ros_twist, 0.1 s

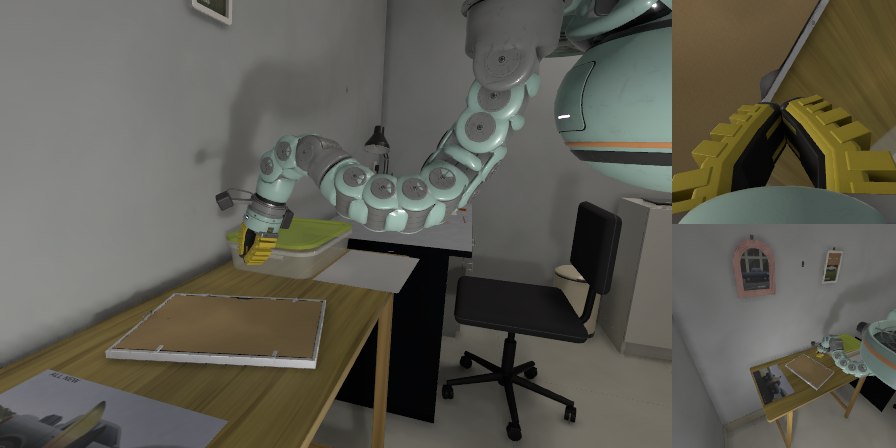R 678 32 106, 35 1 -94, 81 -51 30, 0. Camera 284 684 327, 31 -93 -20, -95 -32 3

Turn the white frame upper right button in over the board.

twist: {linear: {x: 0.150, y: 0.003, z: 0.097}, angular: {x: 0.33, y: -0.10, z: -1.24}}
gripper: {position: 0.000}
